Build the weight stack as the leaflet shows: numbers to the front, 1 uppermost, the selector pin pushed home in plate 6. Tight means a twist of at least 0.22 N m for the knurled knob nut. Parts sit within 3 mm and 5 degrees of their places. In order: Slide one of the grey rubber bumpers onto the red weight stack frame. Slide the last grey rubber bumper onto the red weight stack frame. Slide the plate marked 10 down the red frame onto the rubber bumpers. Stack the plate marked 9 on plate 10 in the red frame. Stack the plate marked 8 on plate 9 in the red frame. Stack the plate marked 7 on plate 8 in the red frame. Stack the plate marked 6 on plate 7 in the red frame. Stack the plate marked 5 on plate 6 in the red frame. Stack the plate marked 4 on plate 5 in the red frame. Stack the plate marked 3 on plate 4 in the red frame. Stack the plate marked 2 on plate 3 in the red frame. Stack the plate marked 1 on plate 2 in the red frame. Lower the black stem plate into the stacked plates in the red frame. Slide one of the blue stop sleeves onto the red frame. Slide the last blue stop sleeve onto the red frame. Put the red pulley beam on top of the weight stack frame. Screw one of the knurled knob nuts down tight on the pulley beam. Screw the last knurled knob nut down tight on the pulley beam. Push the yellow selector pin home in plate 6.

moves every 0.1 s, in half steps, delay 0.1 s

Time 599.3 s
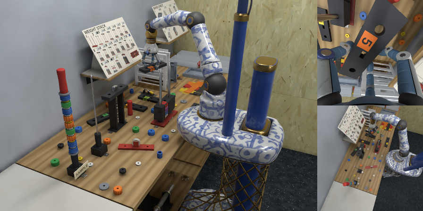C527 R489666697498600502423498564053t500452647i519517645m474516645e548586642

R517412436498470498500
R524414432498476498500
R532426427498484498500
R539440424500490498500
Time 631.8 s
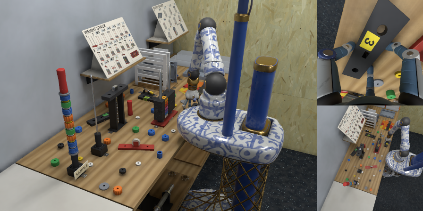C527 R553737682499600500410500544074t500455647i537523647m460524647e566596659

Ri489492499
hold
hold
Ri489492499
Rt500505499i494495498m505497499
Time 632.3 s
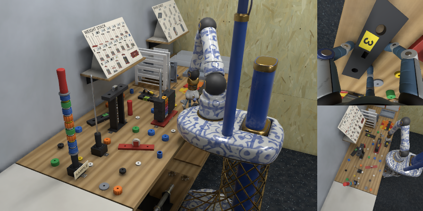C527 R553737682499600500410499544073t500453647i534521647m460523647e566596659

Rt500515497i483489494m518490496
Rt500524494i474483488m528484491
Rt500526493i472480487m526483491
R502502500t500530491i478478488m519481491
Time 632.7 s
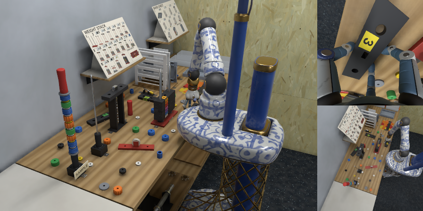C527 R554737682500600500410500544056t500455646i522520644m475521644e565597659

Rt500529492i485478491m511481494
Ri488477491m509481494
hold
Ri489476491m509480494
hold
Ri491475491m507480494
hold
R502502500i492474492m506479494
hold
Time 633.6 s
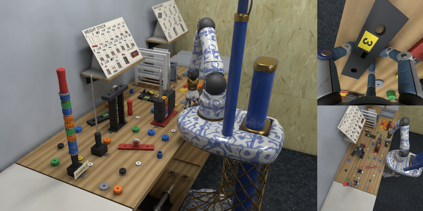C527 R554737682501600500410500544052t500454646i519518644m477518644e564597659

Ri493474492m505480495
Ri494474492m504480495
R502500500
Ri495474492m503479495
R502496498
R502494498i496475493m502479495
R502492498
R500490500
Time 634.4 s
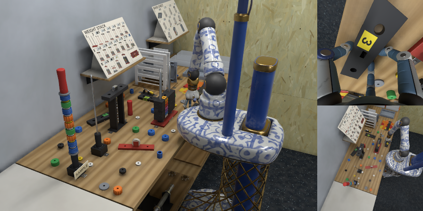C527 R554737682500600500410500544052t500453647i519517644m476517644e565596659

R500490500
R500488500
R500488500
R500488500
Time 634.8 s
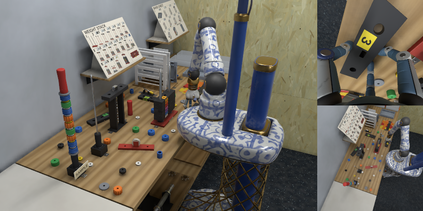C527 R554736682500600500410500544052t500451647i519516644m476516644e565596658

hold
hold
hold
R500486500
R500478498
